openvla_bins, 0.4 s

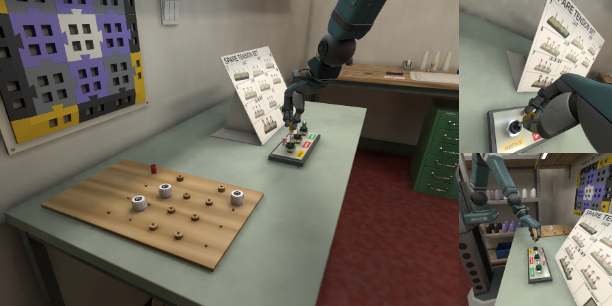R 172 -82 809, -5 91 41, -29 -40 87, 5, tips 14 35 124, 24 55 125, 6 55 125. Base. Camera 375, 0 -91 -42

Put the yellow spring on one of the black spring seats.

128 132 130 128 128 128 0 128 128 128 128 128 128 128 128 128 128 128 128
